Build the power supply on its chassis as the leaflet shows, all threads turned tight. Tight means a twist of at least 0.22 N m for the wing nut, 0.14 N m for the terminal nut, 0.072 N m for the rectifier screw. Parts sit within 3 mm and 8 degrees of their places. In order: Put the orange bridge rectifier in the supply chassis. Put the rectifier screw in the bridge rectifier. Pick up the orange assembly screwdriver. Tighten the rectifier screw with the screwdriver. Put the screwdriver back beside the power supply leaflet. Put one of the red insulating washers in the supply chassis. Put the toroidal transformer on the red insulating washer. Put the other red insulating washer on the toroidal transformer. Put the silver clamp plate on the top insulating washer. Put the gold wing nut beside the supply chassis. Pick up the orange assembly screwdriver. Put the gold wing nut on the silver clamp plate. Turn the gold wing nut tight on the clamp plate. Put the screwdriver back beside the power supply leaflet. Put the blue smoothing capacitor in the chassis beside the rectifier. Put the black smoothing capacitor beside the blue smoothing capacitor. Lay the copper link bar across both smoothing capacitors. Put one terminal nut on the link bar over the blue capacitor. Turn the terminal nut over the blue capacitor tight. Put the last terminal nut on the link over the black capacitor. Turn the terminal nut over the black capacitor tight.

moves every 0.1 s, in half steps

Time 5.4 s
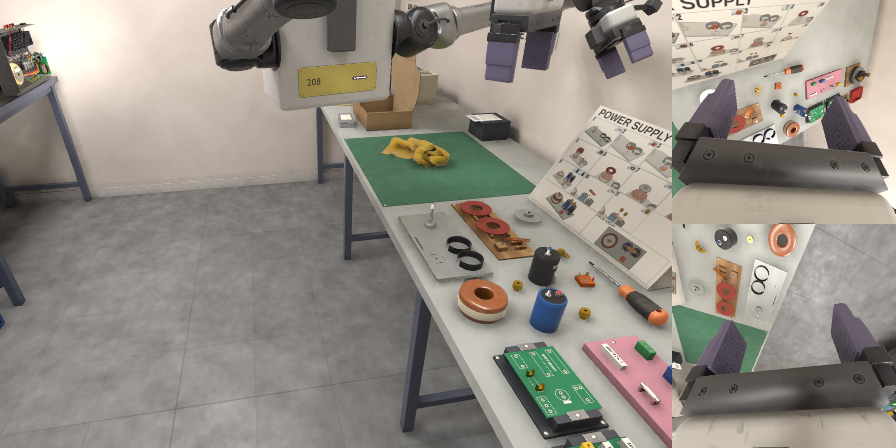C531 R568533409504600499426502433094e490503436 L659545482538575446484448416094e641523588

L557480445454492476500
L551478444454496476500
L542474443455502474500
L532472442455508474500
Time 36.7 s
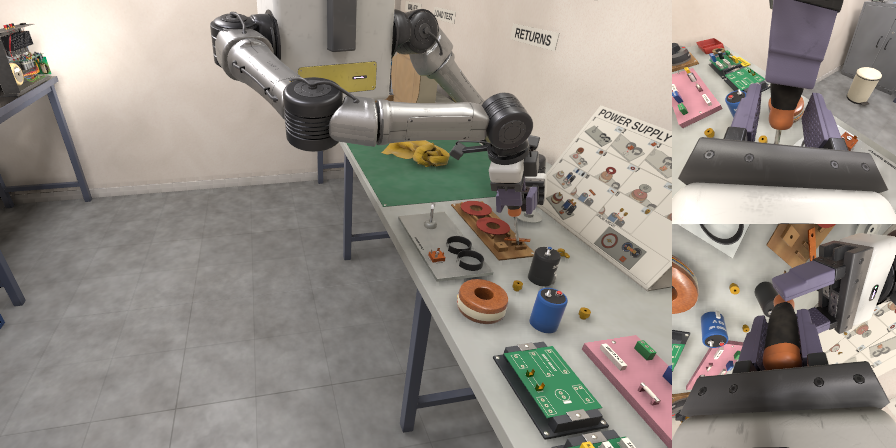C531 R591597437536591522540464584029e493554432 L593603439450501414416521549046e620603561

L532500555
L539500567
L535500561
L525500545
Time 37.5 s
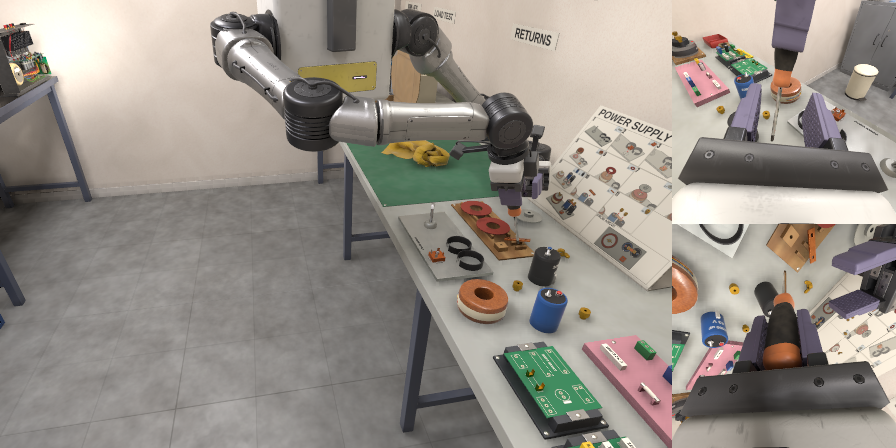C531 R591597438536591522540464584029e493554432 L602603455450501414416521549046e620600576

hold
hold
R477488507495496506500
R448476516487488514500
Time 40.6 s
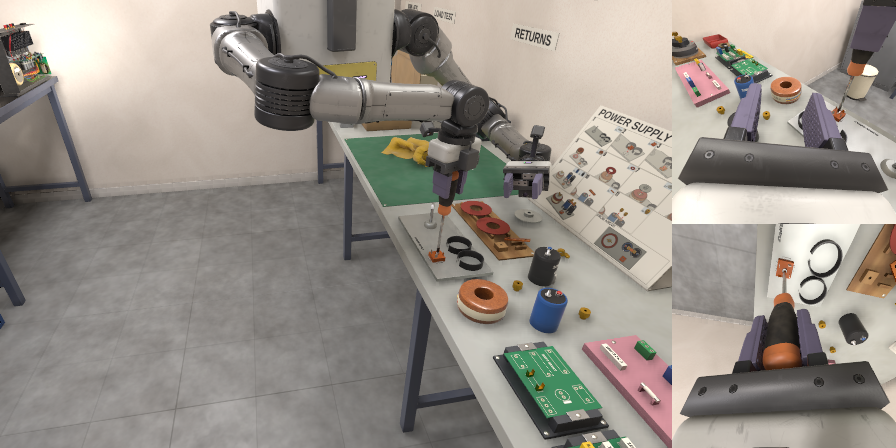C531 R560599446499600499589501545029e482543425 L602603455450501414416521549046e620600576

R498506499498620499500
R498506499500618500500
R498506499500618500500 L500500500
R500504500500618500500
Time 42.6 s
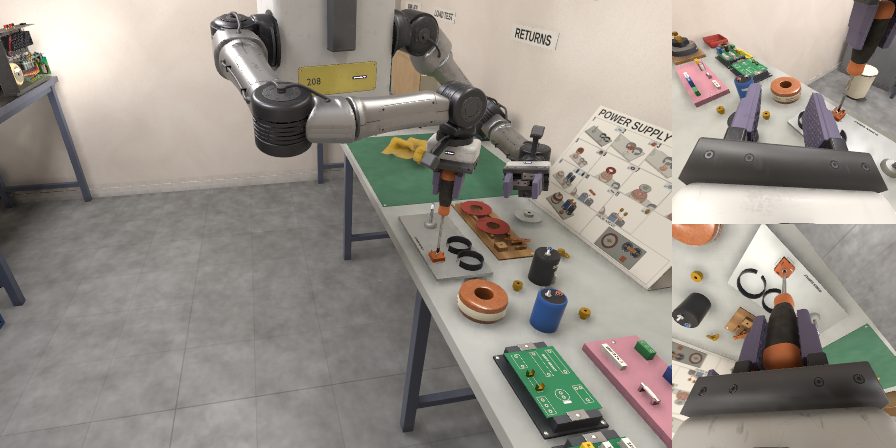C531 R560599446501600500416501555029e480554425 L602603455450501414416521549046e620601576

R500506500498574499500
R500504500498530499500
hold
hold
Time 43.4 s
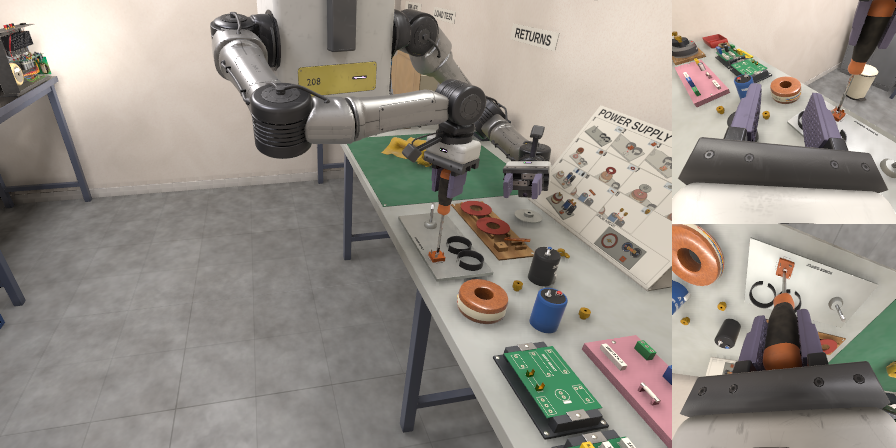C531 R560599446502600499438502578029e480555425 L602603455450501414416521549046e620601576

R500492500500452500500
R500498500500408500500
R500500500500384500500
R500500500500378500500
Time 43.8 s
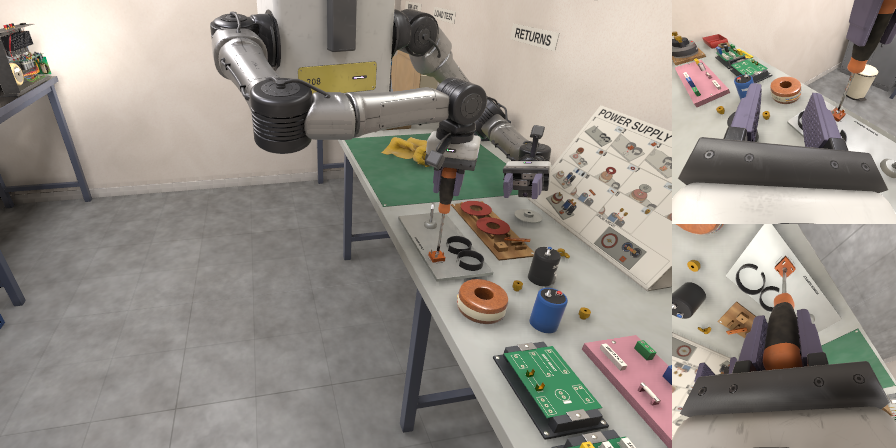C531 R560598446502600501403502526029e480552425 L602603455450501414416521549046e620600576

R500498500500378500500
R498500499500378500500
R500500500500378500500
R501500498500378500500
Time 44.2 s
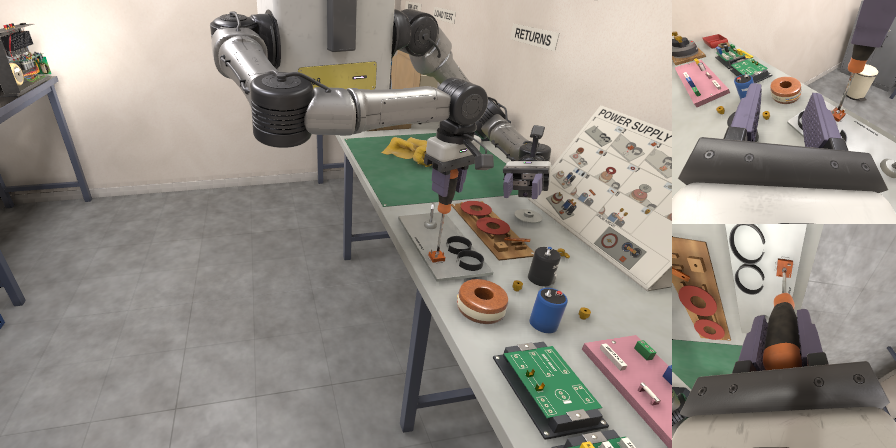C531 R560598446501600501418501443029e480550425 L602603455450501414416521549046e620601576

R500498500500378500500
R500498500500378500500
R500500500500378500500
R500500500502376501500
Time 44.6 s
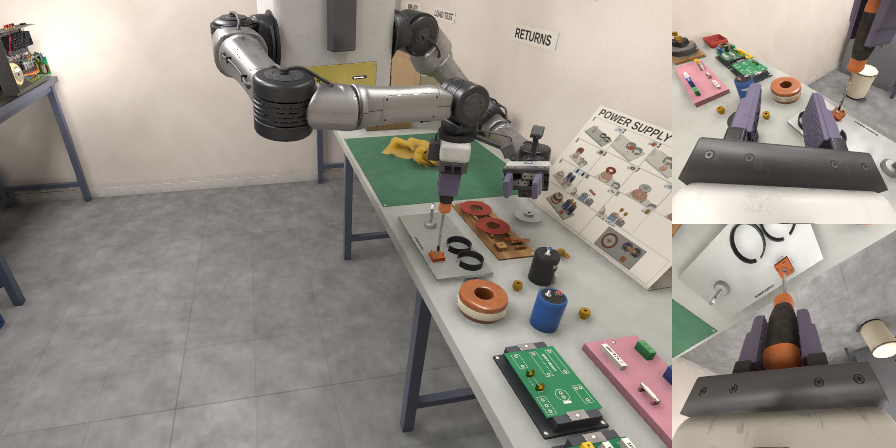C531 R560598446499600501490501401029e481547425 L602603455450501414416521549046e620601576

R500500500502378501500
R501500498500378500500
R501500498500378500500
R502498501500376500500
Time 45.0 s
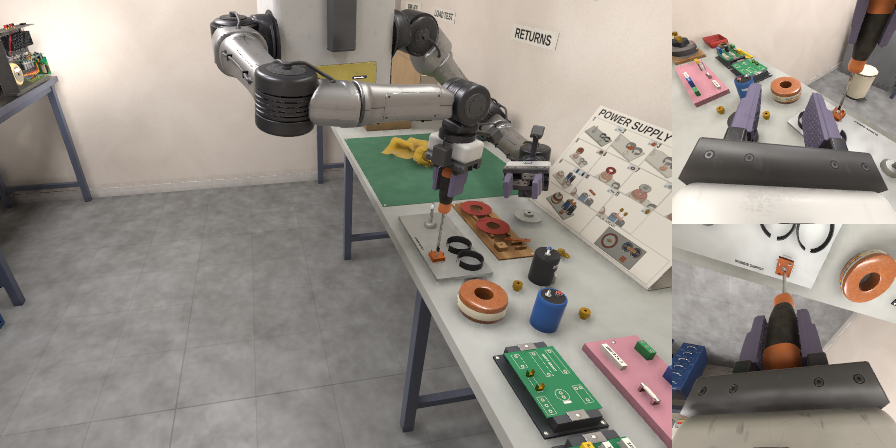C531 R560598446498600500570502428029e482546425 L602603455450501414416521549046e620601576

R502498501500376500500
R500500500500378500500
R500500500502378501500
R500500500502378501500
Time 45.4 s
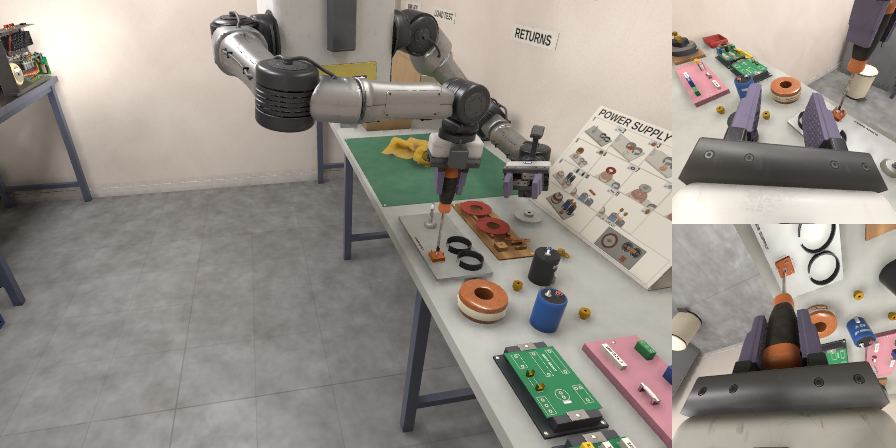C531 R560598446498600499600502507029e482544425 L602603455450501414416521549046e620601576

R500498500500378500500
R500500500500386500500
R500500500500426500500
R500500500500470500500
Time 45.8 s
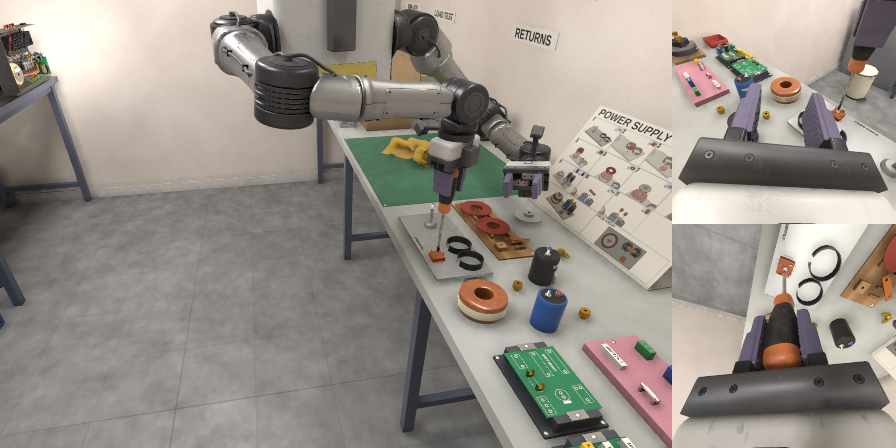C531 R560598446499600498575502566029e482543425 L602603455450501414416521549046e620601576

hold
R500500500
hold
R500502500
R500506500
R500510500
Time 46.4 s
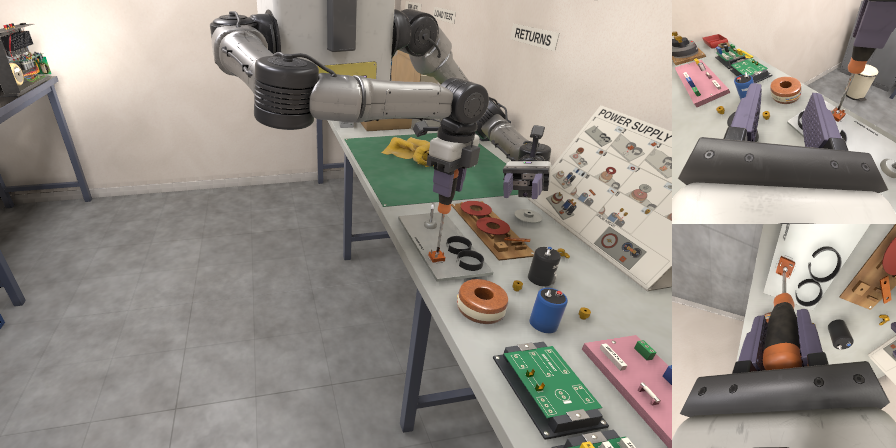C531 R560599446499600498575502566029e482543425 L602603455450501414416521549046e620601576

R500510500500506500500
R500508500500548500500
R498504499500592500500
R498504499499618502500
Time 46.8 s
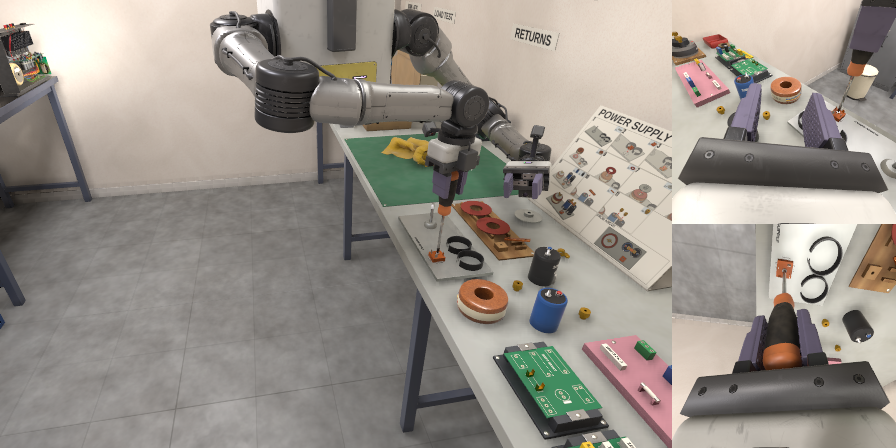C531 R560600446499600499592501540029e482544425 L602603455450501414416521549046e620601576

R498504499499624502500
R500504500499624502500
R498504499498624499500
R497504501498624499500
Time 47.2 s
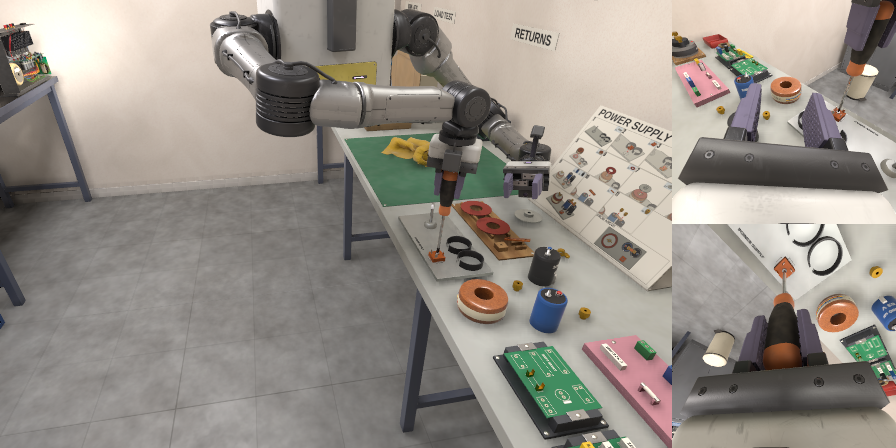C531 R560600446498600500590502456029e482546425 L602603455450501414416521549046e620601576

R498504499500626500500
R500504500500626500500
R500504500500624500500
R499504502500624500500
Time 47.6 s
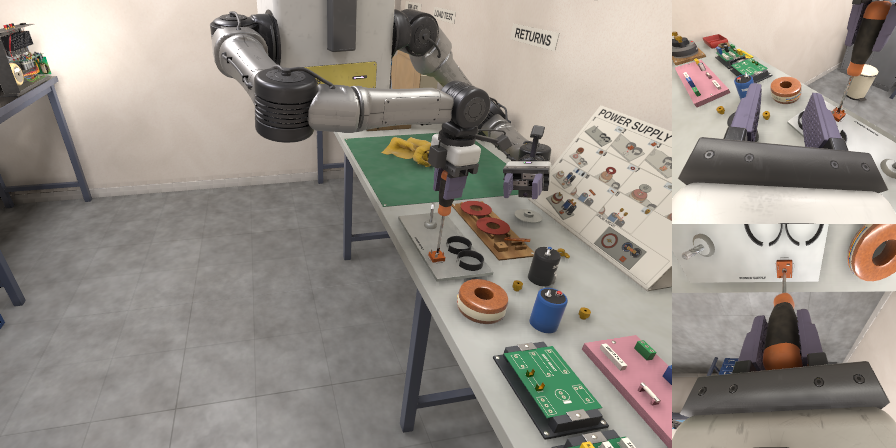C531 R560600446498600501524502403029e481548425 L602603455450501414416521549046e620601576

R500504500500626500500
R500504500500626500500
R500504500500624500500
R499504502498624499500
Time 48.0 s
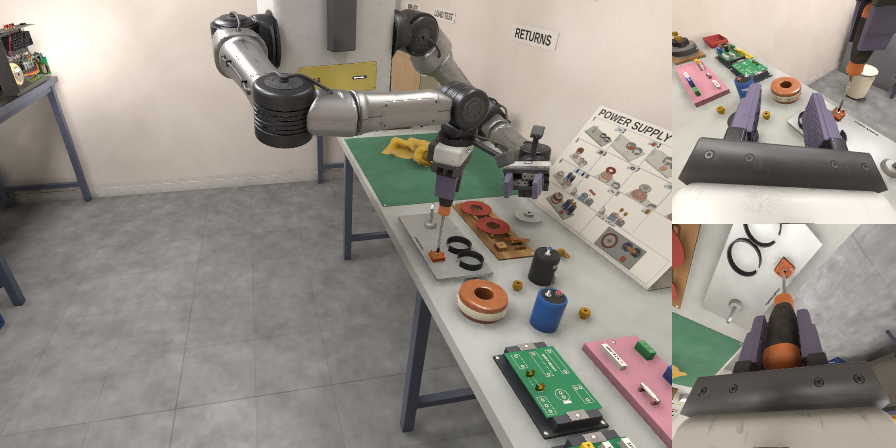C531 R560600446500600502441501419029e481551425 L602603455450501414416521549046e620601576

R499506502498626499500
R500506500498626499500
R500504500500624500500
R500506500498624499500
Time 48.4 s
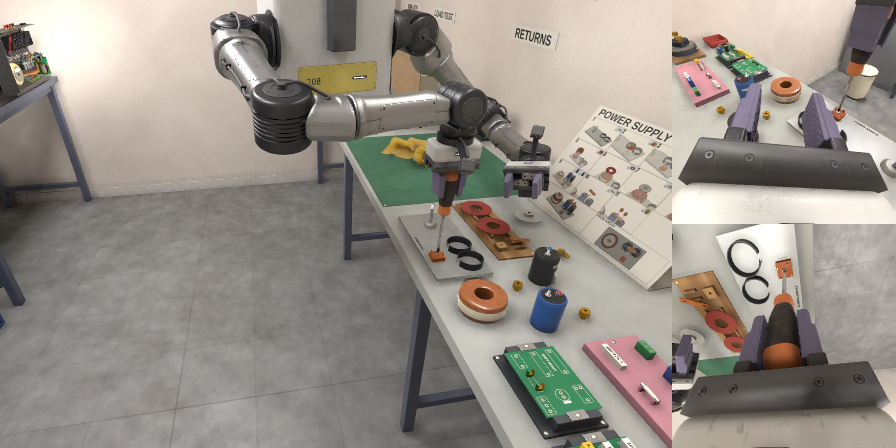C531 R560600446501600501400501494029e480553425 L602603455450501414416521549046e620601576

R500506500498626499500
R500506500498624499500
R500506500498616499500
R500504500500576500500
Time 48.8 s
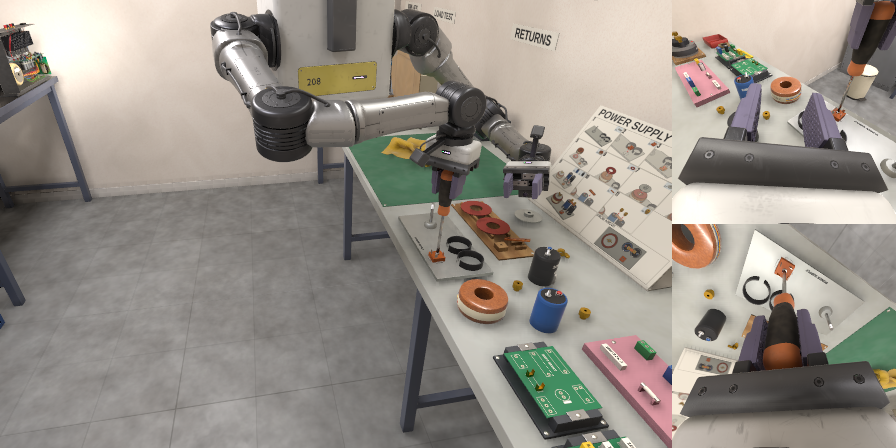C531 R560600446501600500430501571029e480557426 L602603455450501414416521549046e620601576

R501504498500532500500
hold
hold
R498500499
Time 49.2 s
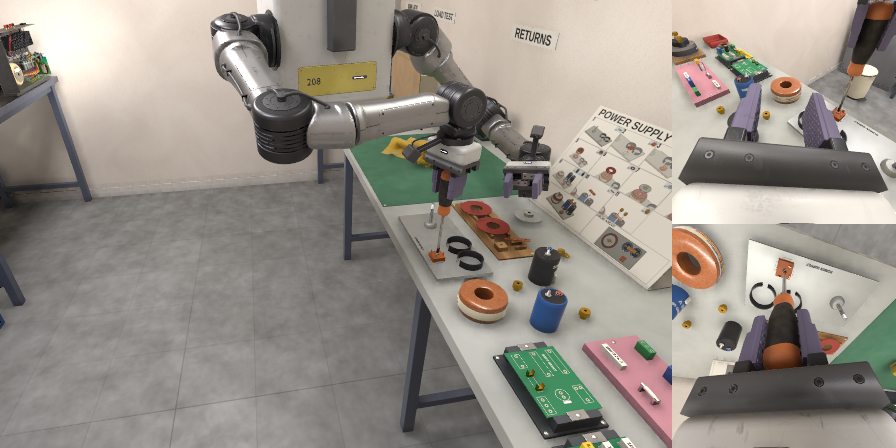C531 R560600446501600500441501580029e480557426 L602603455450501414416521549046e620601576

R498496499
R500492500
R500490500500492500500
R500492500500452500500
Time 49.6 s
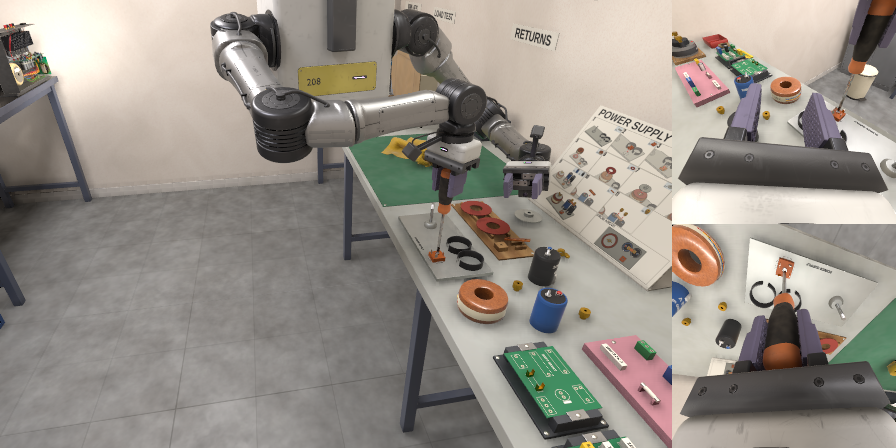C531 R560598446502600500437501577029e480557426 L602603455450501414416521549046e620601576

R500498500500408500500
R500500500500382500500
R500500500500378500500
R501498498500378500500
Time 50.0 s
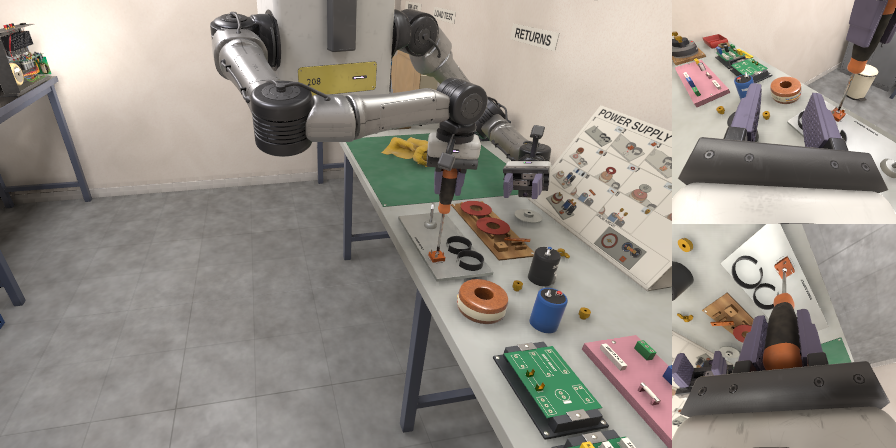C531 R560598446501600501400501507029e480554425 L602603455450501414416521549046e620601576

R500500500500378500500
R500500500501378498500
R500500500501378498500
R499498497500376500500
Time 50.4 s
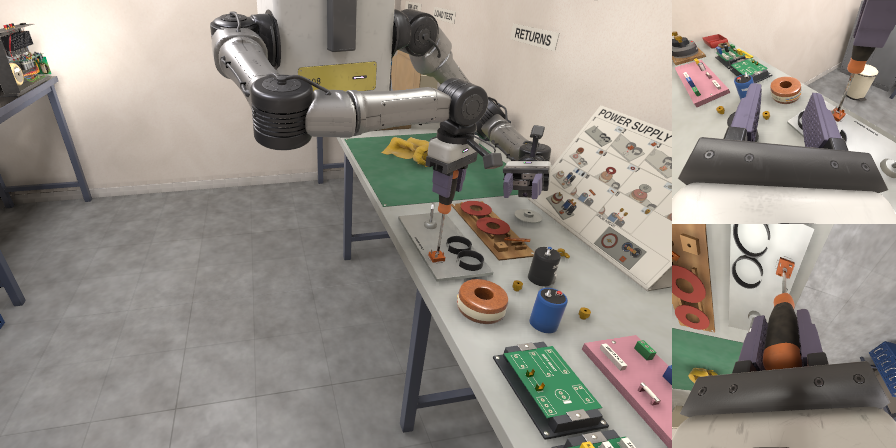C531 R560598446501600502430502429029e480551425 L602603455450501414416521549046e620601576

R501498498500376500500
R500500500500378500500
R500500500500378500500
R500498500500378500500
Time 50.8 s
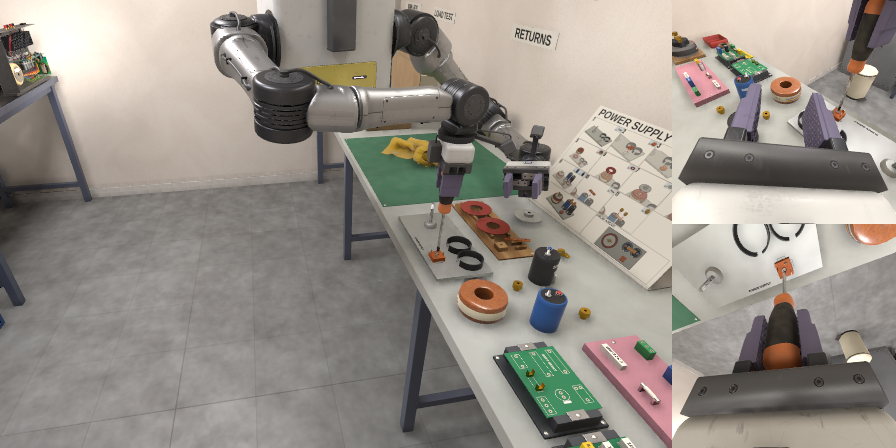C531 R560598446499600501509501400029e481548425 L602603455450501414416521549046e620601576

R502498501500378500500
R500500500500378500500
R500500500502378501500
R500500500502378501500
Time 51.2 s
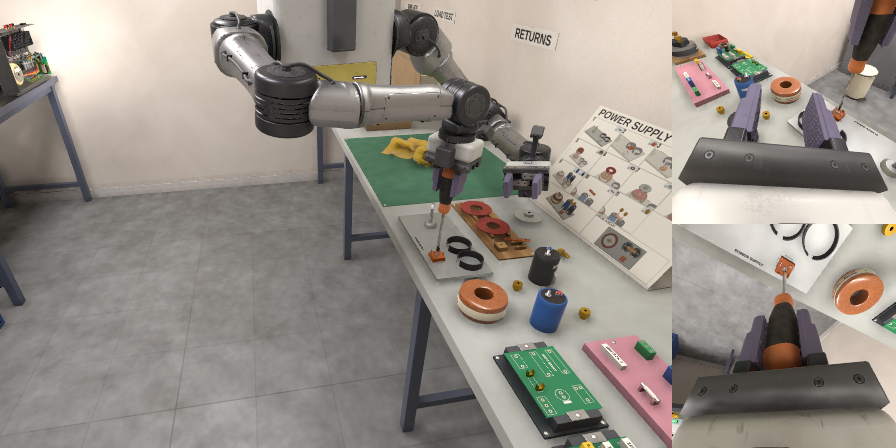C531 R560598446498600500582502443029e482546425 L602603455450501414416521549046e620601576

R502500501500378500500
R502500501500376500500
R500498500500376500500
R500498500500378500500
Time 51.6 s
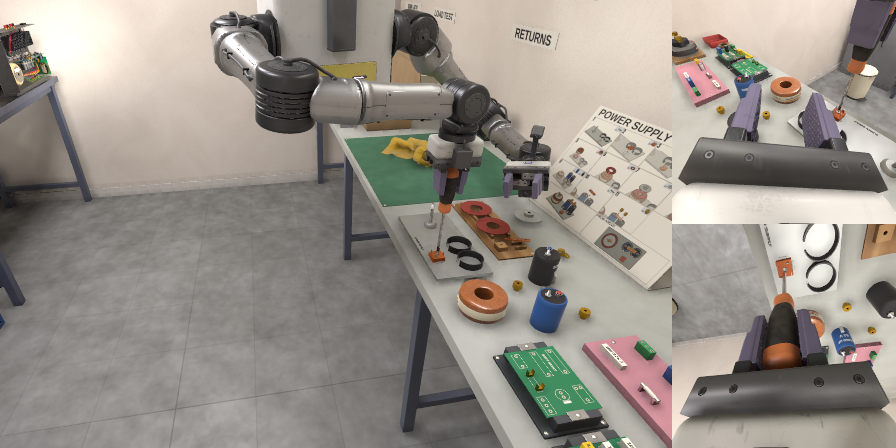C531 R560598446499600499597502526029e482544425 L602603455450501414416521549046e620601576

R500500500500386500500
R500500500500424500500
hold
hold
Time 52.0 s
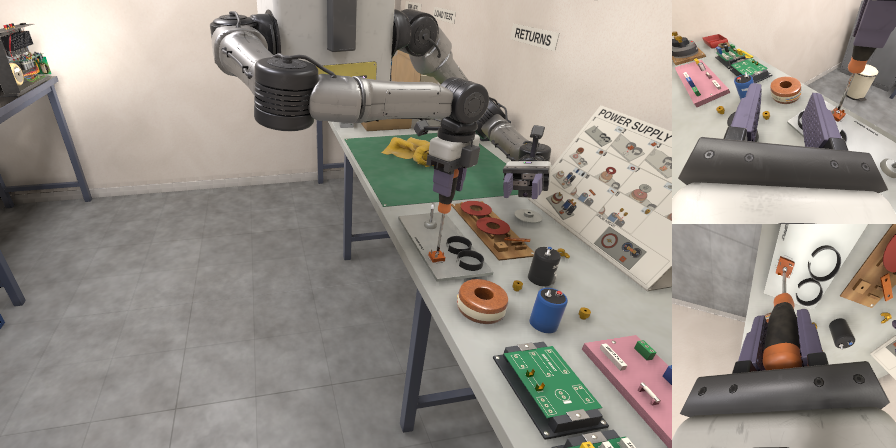C531 R560598446500600498576502565029e482543425 L602603455450501414416521549046e620601576

R500500500500500500500
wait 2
R500502500
R500506500
R500510500
R500510500500508500500
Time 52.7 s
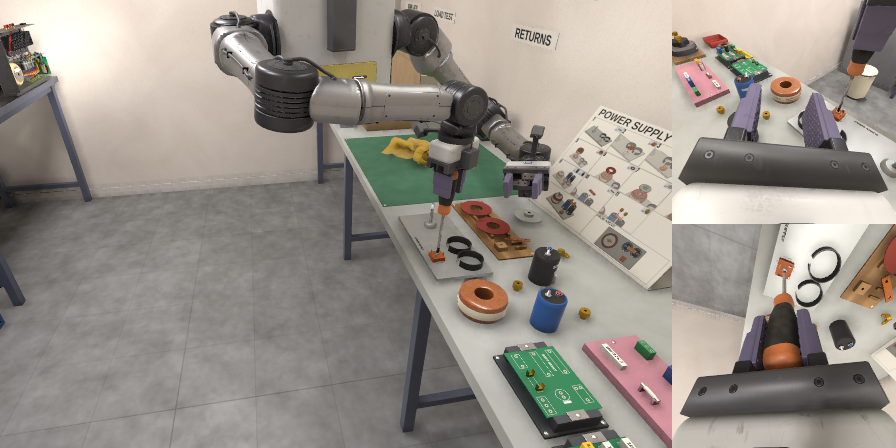C531 R560600446500600498576501565029e482544425 L602603455450501414416521549046e620601576

R500506500500548500500
R498504499500592500500
R498504499499616502500
R498504499499622502500
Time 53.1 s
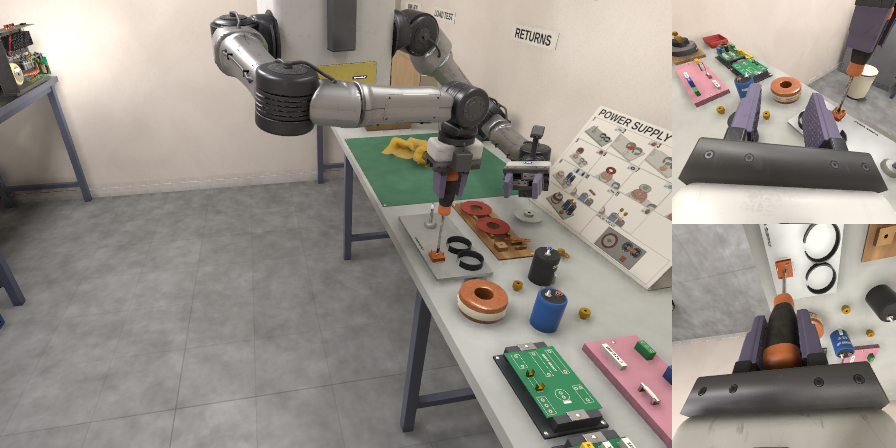C531 R560600446499600499600501507029e482545425 L602603455450501414416521549046e620601576

R500504500499624502500
R498504499498626499500
R498504499498624499500
R498504499500624500500
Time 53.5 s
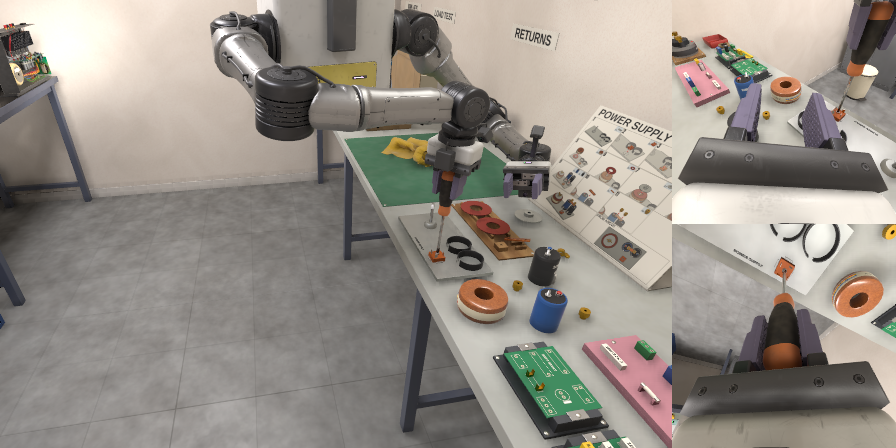C531 R560600446498600500569501428029e482547425 L602603455450501414416521549046e620601576

R500504500500624500500
R500504500500624500500
R499504502498622499500
R500504500498624499500
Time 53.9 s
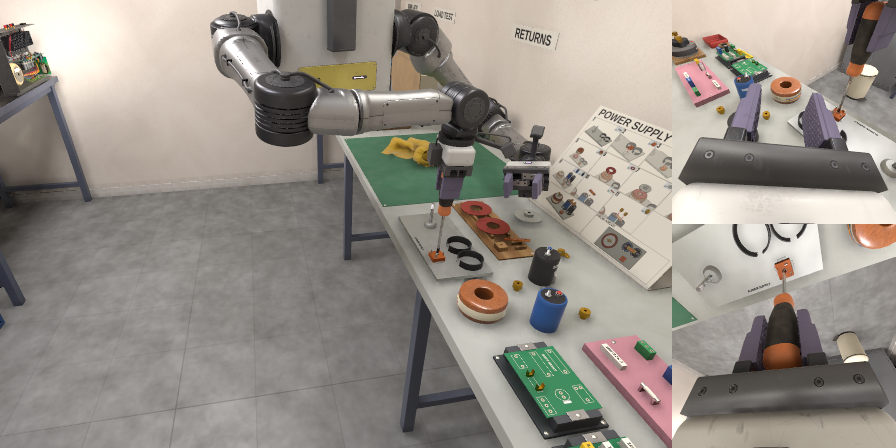C531 R560600446499600501491501400029e481550425 L602603455450501414416521549046e620601576

R500504500500626500500
R498504499500626500500
R498504499498624499500
R500504500498624499500
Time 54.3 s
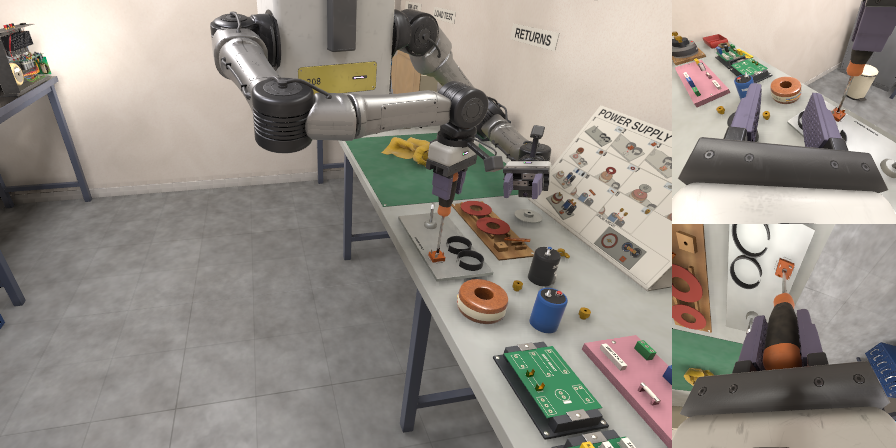C531 R560600446500600502418501443029e480552425 L602603455450501414416521549046e620601576

R500504500500624500500
R500504500498624499500
R500504500498624499500
R500506500498624499500
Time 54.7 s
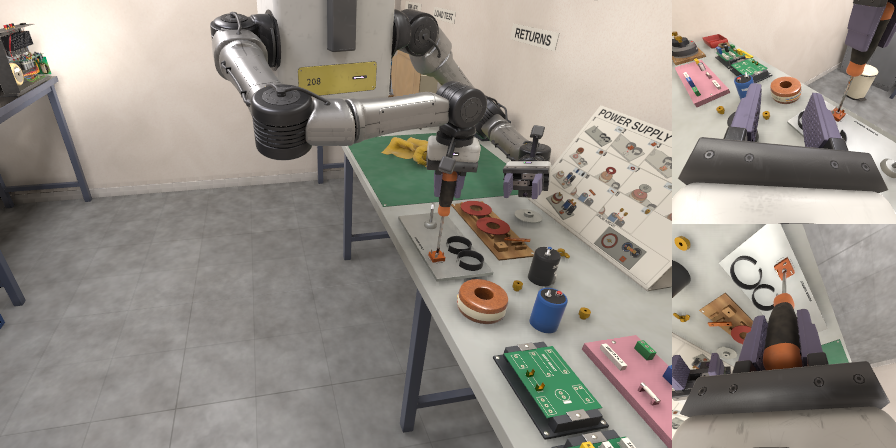C531 R560600446501600501404501526029e480555426 L602603455450501414416521549046e620601576

R500504500498624499500
R500504500498616499500
R500504500498576499500
R501504498500532500500
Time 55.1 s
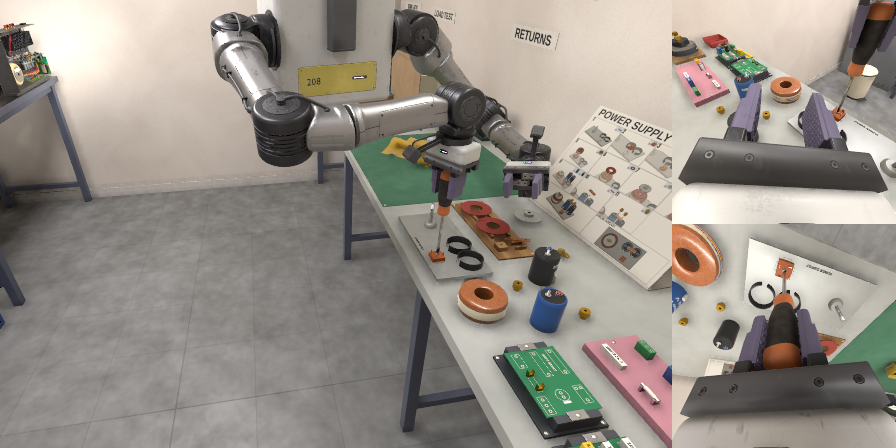C531 R560600446501600499439501579029e480559426 L602603455450501414416521549046e620601576

hold
hold
R498500499
R498496499
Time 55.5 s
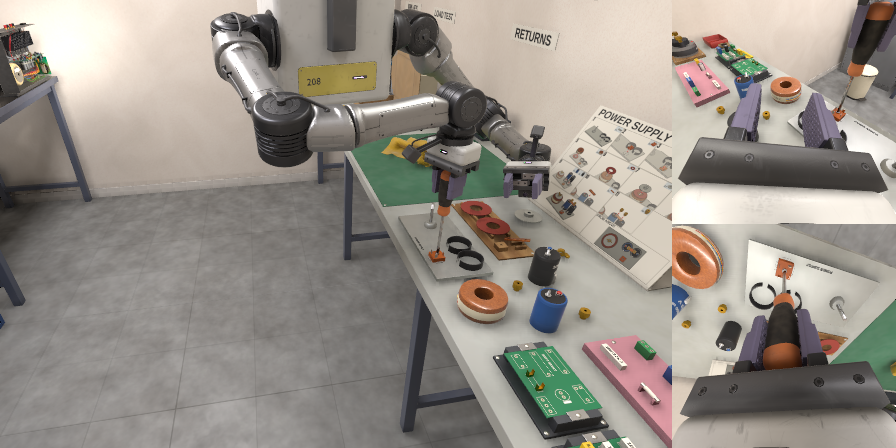C531 R560600446501600500440501580029e480559427 L602603455450501414416521549046e620601576

R500492500
R500490500498492499500
R500492500500452500500
R498498499500408500500
